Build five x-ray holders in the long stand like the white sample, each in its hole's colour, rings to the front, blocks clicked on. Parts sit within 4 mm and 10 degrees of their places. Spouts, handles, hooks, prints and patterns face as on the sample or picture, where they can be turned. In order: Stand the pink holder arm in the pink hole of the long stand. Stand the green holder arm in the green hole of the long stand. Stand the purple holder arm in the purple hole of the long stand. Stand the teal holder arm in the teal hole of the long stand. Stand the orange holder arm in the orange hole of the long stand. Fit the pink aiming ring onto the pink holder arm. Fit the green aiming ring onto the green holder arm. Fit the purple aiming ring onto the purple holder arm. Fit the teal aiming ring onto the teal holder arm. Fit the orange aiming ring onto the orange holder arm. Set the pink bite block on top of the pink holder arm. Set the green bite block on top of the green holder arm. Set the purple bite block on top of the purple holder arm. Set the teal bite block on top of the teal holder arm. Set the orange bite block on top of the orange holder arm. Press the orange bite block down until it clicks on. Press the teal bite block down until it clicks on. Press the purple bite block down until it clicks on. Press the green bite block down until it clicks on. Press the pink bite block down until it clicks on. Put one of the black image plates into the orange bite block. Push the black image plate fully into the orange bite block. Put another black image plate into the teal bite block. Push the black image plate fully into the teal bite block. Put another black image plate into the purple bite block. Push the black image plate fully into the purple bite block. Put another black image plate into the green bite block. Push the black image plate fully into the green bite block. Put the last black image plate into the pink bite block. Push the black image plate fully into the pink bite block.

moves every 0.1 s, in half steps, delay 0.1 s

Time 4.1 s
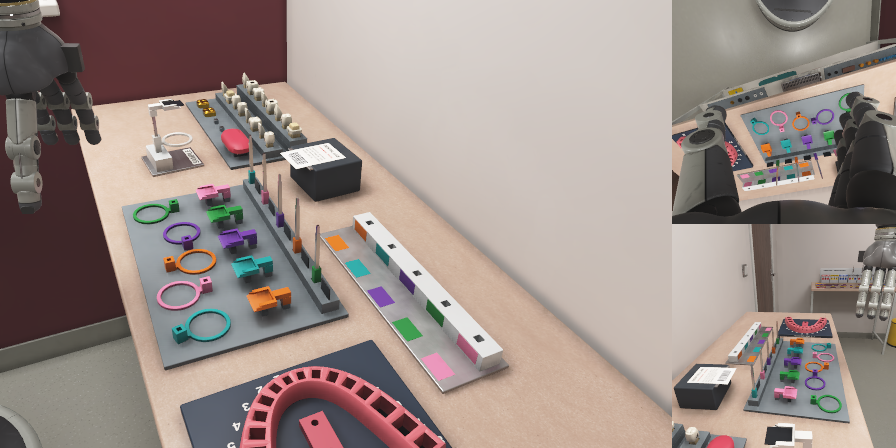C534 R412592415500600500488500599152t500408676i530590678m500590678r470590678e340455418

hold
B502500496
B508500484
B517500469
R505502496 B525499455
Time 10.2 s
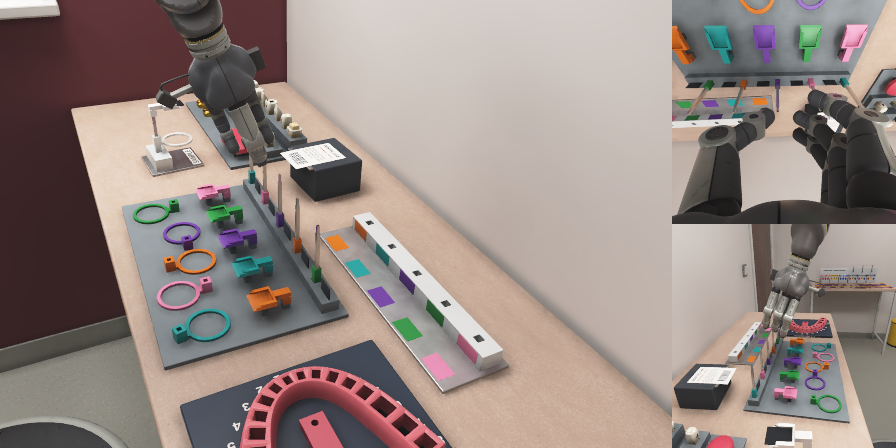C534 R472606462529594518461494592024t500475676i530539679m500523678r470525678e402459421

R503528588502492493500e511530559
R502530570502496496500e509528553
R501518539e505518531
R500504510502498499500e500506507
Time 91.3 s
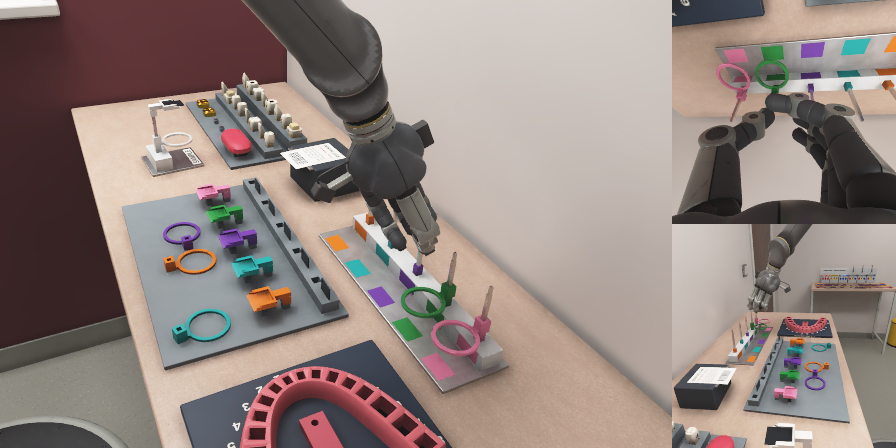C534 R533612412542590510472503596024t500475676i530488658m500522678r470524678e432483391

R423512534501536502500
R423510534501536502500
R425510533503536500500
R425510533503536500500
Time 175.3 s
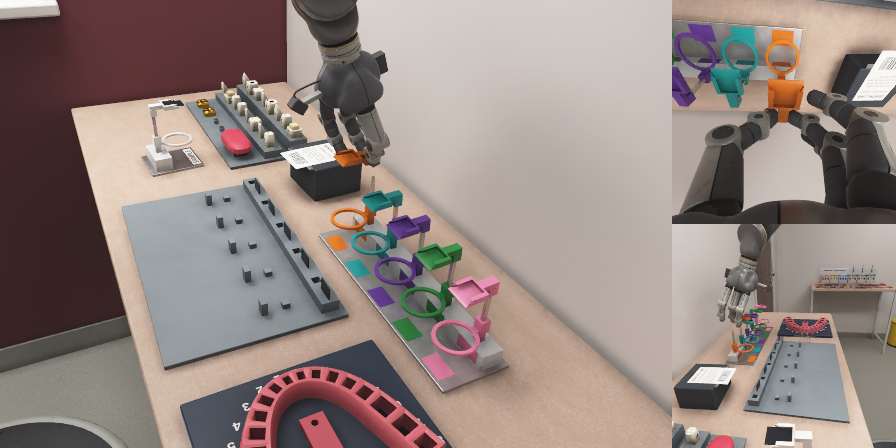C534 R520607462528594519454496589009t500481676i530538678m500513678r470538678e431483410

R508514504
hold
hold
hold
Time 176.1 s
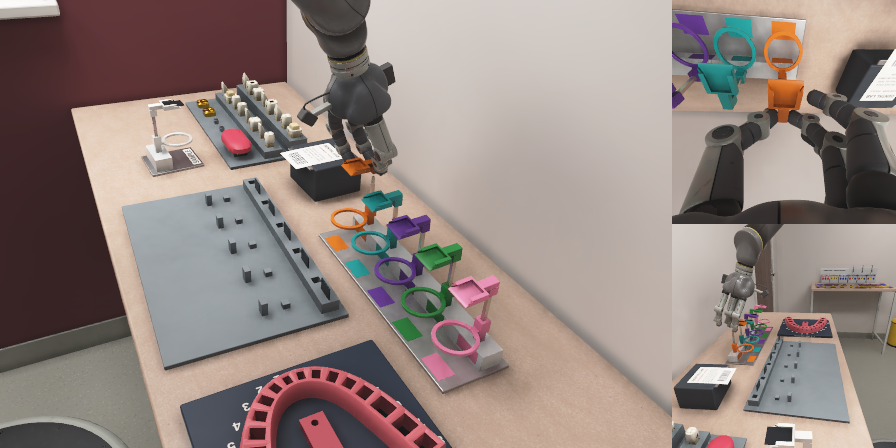C534 R523611463528594519454495589009t500481676i530538678m500513678r470538678e434487411

R500514500
R500516500
R500516500
R500510500
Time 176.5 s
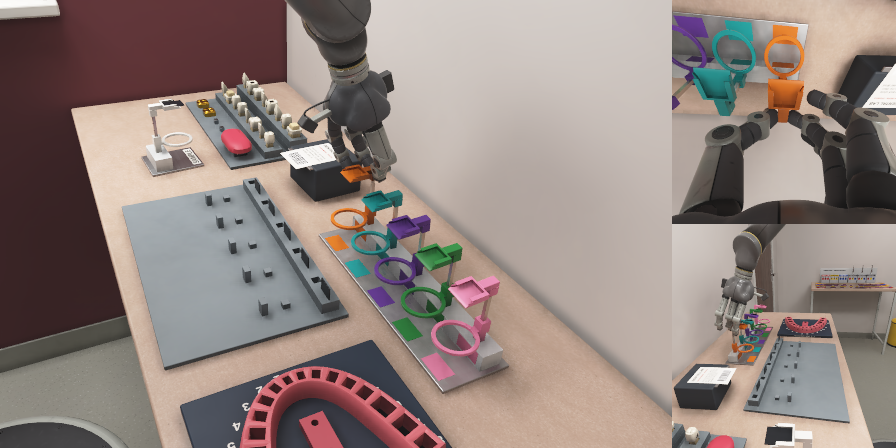C534 R523615463527595518453497588009t500481677i530538678m500513678r470538678e435489413

hold
hold
Rt500488500m500511500
Rt500479499m500512499
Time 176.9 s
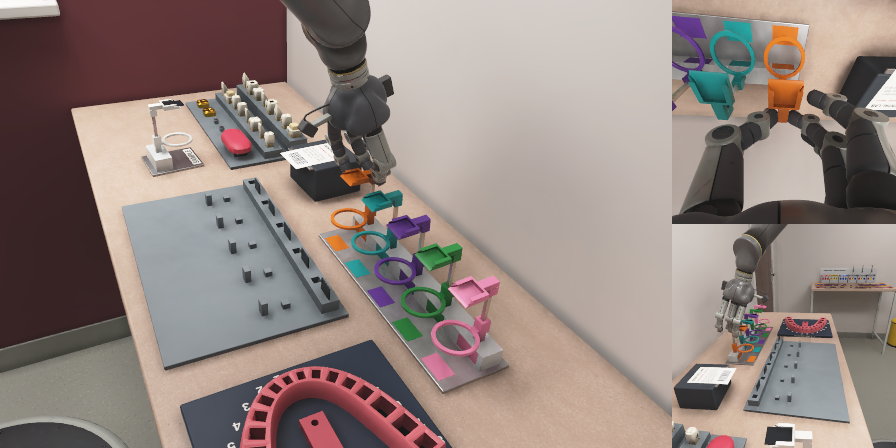C534 R523616463527594518453497588009t500481676i530538678m500513678r470538678e435490413

Rt500480497m500510498
Rt500489499m500509500
Rt500503500m500503501
Rt500509501m500501501
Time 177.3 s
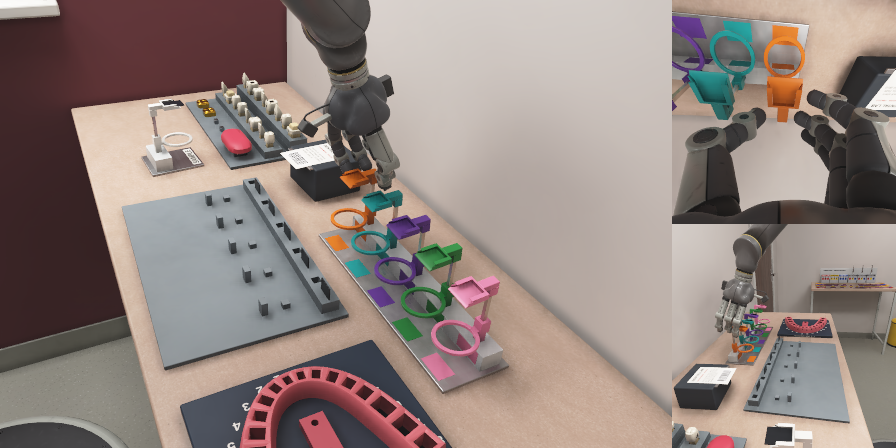C534 R523616463527595518453497588039t500463675i530538678m500525677r470538678e435490413

Rt500509501
Rt500506500m500498500
hold
Rt500502500
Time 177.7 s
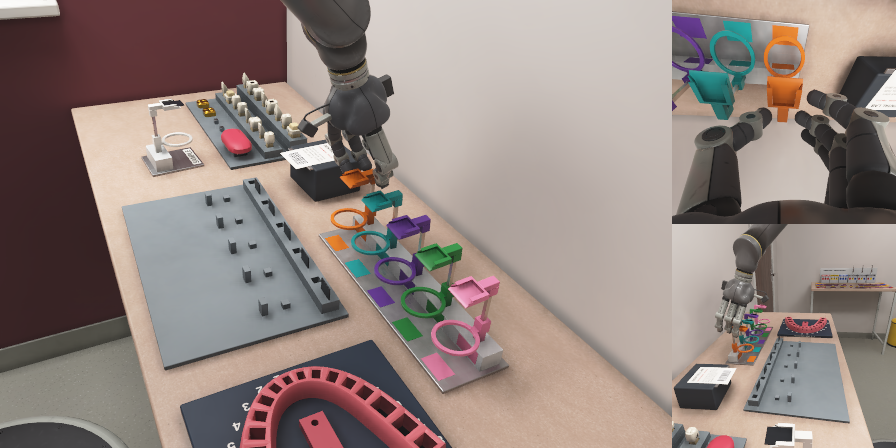C534 R523616463527595518453497588030t500472676i530538678m500525678r470538678e435490413

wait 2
R500480500
R500460500
R499452498
R499458498
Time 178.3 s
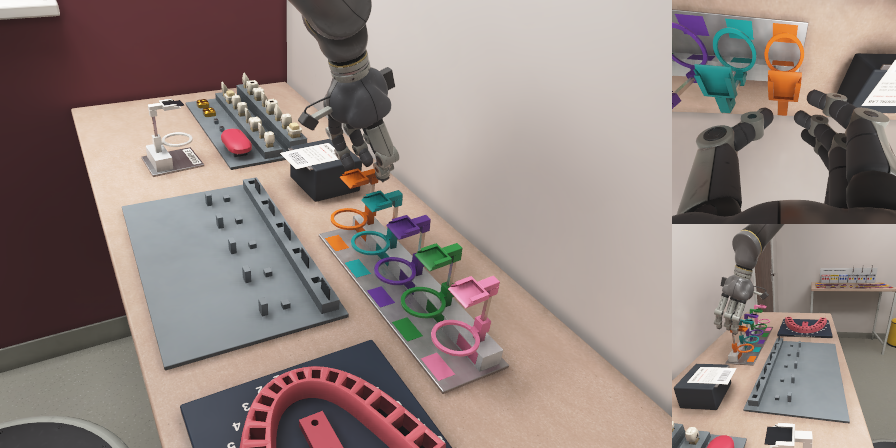C534 R523612463528594518453497588028t500473676i530538678m500524678r470538678e434488412

R500476500
hold
R500500500
hold
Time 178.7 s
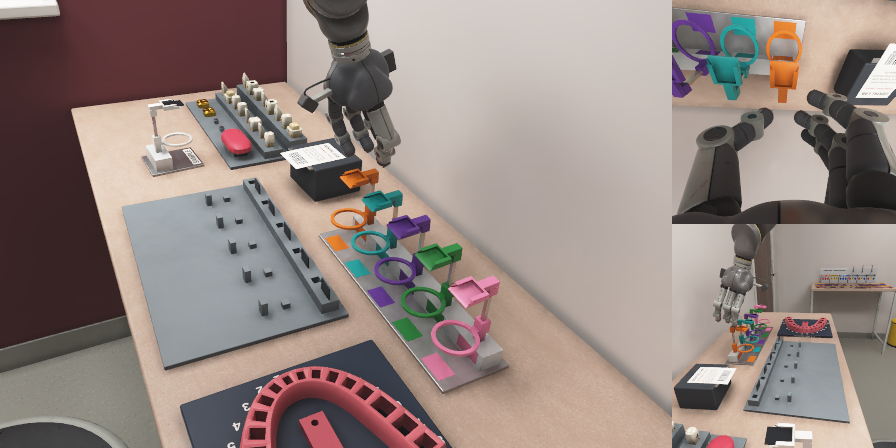C534 R523606463527595518453497588028t500473676i530538678m500524678r470538678e432485412

Rt500501500
Rt500512502i500496503m500497502r500496503
Rt500532501i500489508m500495508r500489508
Rt500555493i500481509m500490510r500481509
Rt500563482i500475506m500494509r500475506
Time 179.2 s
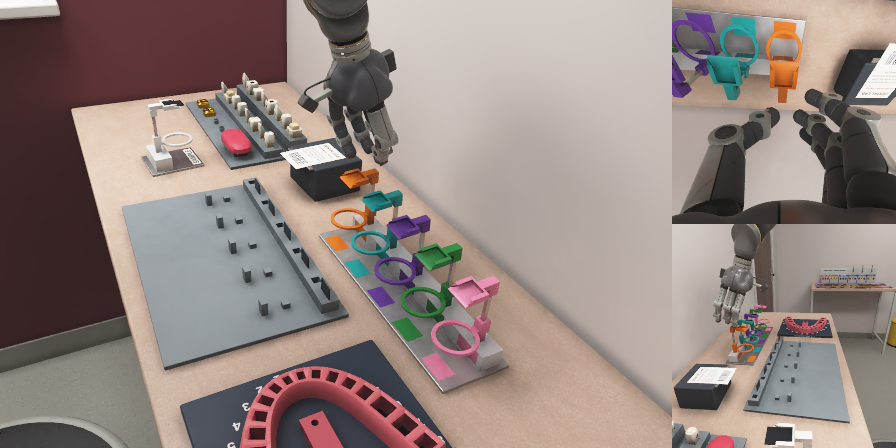C534 R523606463527595518453497588011t500488678i530534684m500523683r470534684e432485412

Ri500483503m500491503r500483503
Rt500532483m500489500
Rt500521486i500494500m500484499r500494500
Rt500511492i500494497m500479496r500494497
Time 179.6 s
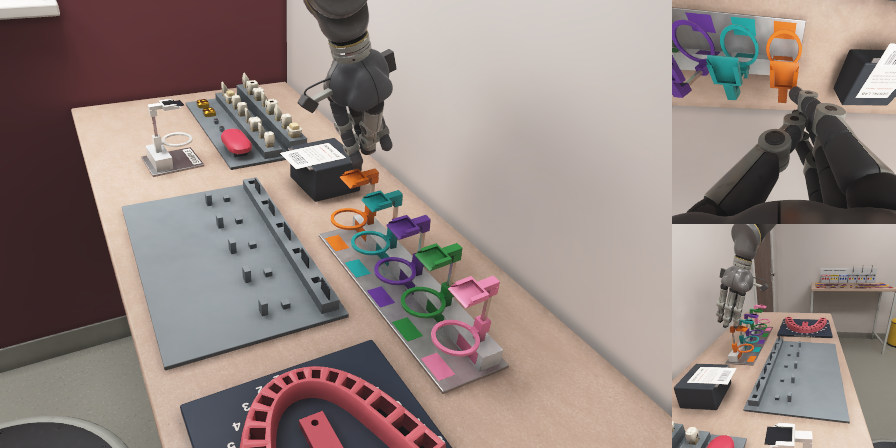C534 R523606463527595518453497588000t500522675i530515689m500537692r470515689e432485412

Rt500502495i500492483m500468481r500492483
Rt500486499i500497461m500471459r500497461
Rt500480500i500503451m500478448r500503451
Rt500478501i500510462m500483451r500511462
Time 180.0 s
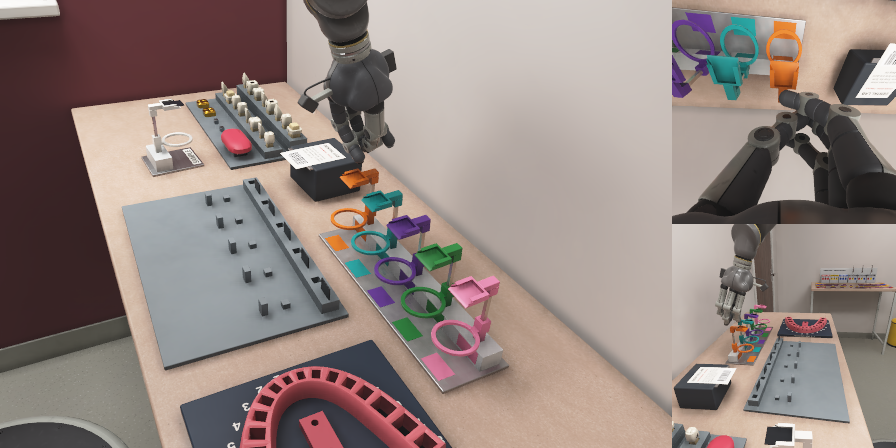C534 R523606463527595518453497588000t500521670i530502662m500535679r470502662e432485412

Rt500478506i500510481m500482465
Rt500489502m500496486
Rt500495500i500504497m500500495r500503498
Rt500499500m500499495
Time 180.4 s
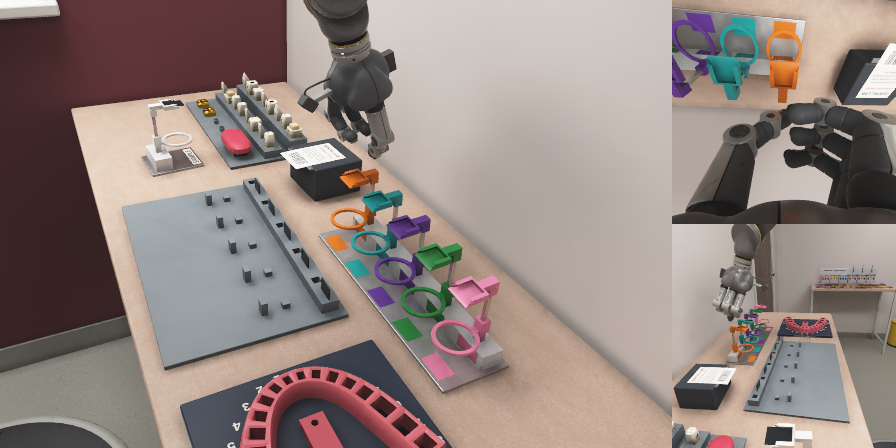C534 R523606463527595518453497588000t500500675i530512634m500517638r470513634e432485412

R499506496498504497500t500501500i500501499r500501499
R498514491496506495500t500500501m500499498
R498520494498504497500t500500501m500499499
R499524496499502498500
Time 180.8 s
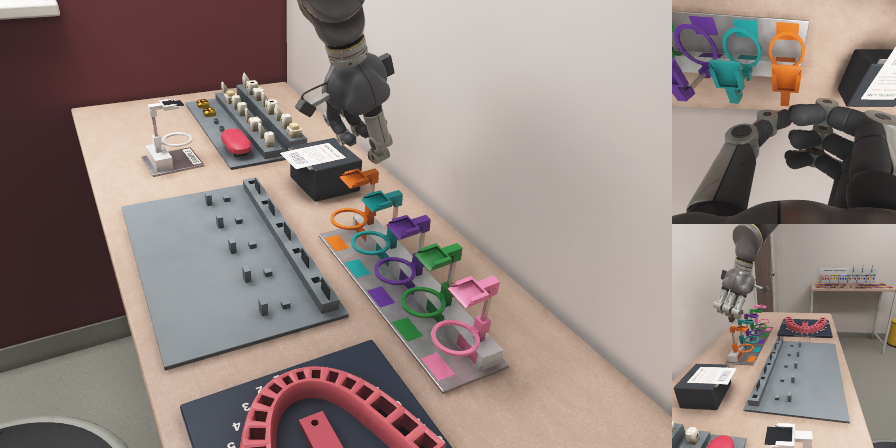C534 R522608462530594516455499590000t500499674i530514632m500516633r470514633e432484413

R499522496t500500501m500499499
R500518497
R499518498t500501501m500499499
R498526497
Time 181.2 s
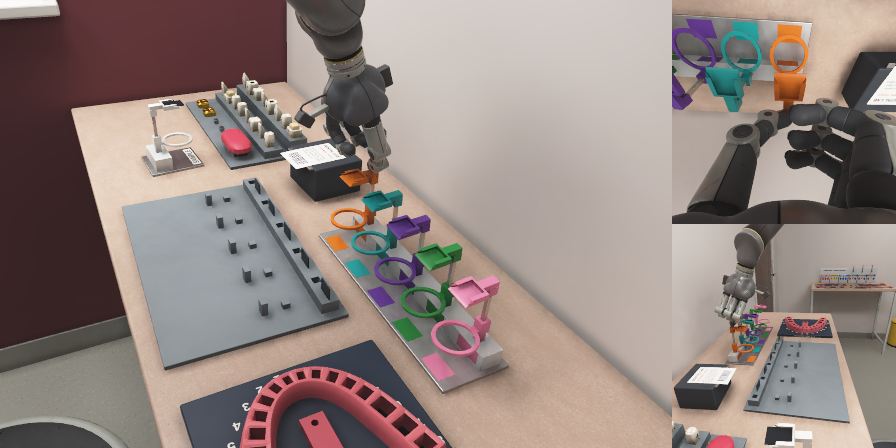C534 R523612462531594515456500590000t500501674i530514632m500515633r470514633e433486414

R496534498t500499502m500499500
R496540501t500496503
R494538502
R494532505t500492506
